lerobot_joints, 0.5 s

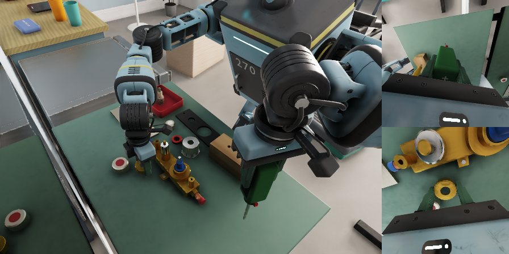R joints 110 5 -99 62 -90 81 -118, 578 -12 879, 0 -1 -100, 7 100 -1, 50. L joints 143 53 -100 93 109 -103 109, 499 327 1137, -1 0 -100, 93 -37 -1, 42. Torso joints 431. Base. Camera 767 456 1517, -45 -56 -69, -79 61 2
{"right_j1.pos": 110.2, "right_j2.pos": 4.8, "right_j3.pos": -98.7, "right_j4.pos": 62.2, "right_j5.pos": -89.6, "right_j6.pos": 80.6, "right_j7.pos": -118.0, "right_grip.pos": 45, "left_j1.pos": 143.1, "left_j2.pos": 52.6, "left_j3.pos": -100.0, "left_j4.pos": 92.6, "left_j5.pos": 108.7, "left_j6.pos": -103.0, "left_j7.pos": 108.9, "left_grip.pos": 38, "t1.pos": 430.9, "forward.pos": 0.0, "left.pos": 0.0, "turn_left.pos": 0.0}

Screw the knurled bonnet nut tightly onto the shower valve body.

{"right_j1.pos": 117.4, "right_j2.pos": 2.6, "right_j3.pos": -94.0, "right_j4.pos": 68.9, "right_j5.pos": -85.7, "right_j6.pos": 88.1, "right_j7.pos": -144.7, "right_grip.pos": 36, "left_j1.pos": 143.2, "left_j2.pos": 52.6, "left_j3.pos": -100.0, "left_j4.pos": 92.6, "left_j5.pos": 108.7, "left_j6.pos": -103.1, "left_j7.pos": 109.0, "left_grip.pos": 27, "t1.pos": 431.1, "forward.pos": 0.0, "left.pos": 0.0, "turn_left.pos": 0.0}
